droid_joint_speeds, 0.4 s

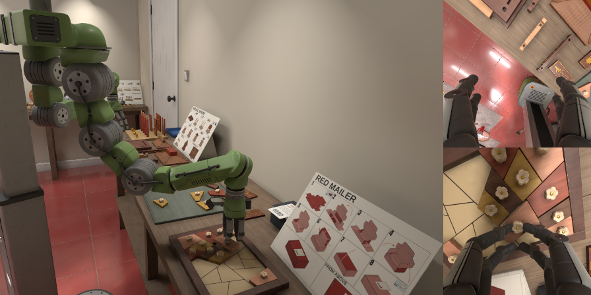R joints 51 8 25 76 127 139 23, 365 -542 58, 0 0 -100, 60 80 0, 16, tips 18 -15 147, 18 17 147, -18 10 144, -18 -9 144. L joints 35 -2 83 32 61 -149 136, 459 462 210, 0 0 -100, 34 -94 0, 126, tips 18 74 147, 18 -74 147, -18 -74 147, -18 74 147. Torso joints 749. Base. Camera -284 -1114 640, 68 67 -30, 71 -70 4

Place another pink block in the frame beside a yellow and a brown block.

[0.00, 0.02, -0.10, -0.01, 0.12, -0.17, 0.12, 0.99, 0.000, 0.000, 0.000, 0.001, -0.003, -0.001, 0.000, 0.000, 0.000, 0.000, 0.000, 0.000, 0.00, 0.00, 0.00, 0.00, 0.00, 0.00, 0.00, 0.00, 0.000, 0.000, 0.000, 0.000, 0.000, 0.000, 0.000, 0.000, 0.000, 0.000, 0.000, 0.000, 0.000, 0.000, 0.000, 0.000]
